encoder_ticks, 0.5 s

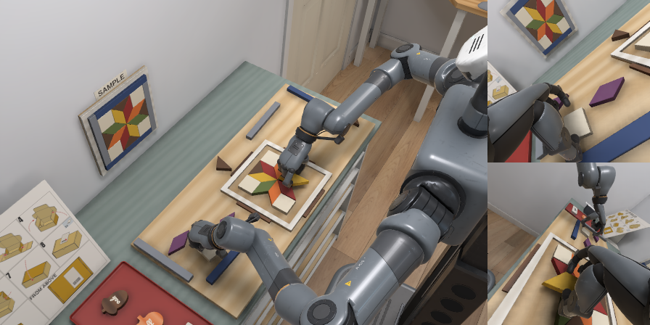R joints 44 53 -68 125 58 -49 2, 430 11 57, 0 1 -100, 23 97 1, 17, tips 17 23 108, 26 68 109, 6 44 64, -13 42 57. L joints 23 88 -56 119 34 -35 61, 528 331 47, 0 0 -100, -99 11 0, 37, tips 17 -10 113, 27 -82 115, 6 -44 74, -13 -40 66. Torso joints 678. Camera 133 831 1181, 31 -55 -77, -86 -50 1
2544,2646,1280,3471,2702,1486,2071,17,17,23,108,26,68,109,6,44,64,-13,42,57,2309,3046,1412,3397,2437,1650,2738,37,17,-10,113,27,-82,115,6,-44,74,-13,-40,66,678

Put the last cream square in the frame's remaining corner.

2544,2646,1281,3472,2702,1481,2079,3,18,30,106,25,61,106,6,44,64,-13,42,57,2312,3046,1408,3392,2443,1652,2727,37,17,-10,113,27,-82,115,6,-44,75,-13,-41,66,678
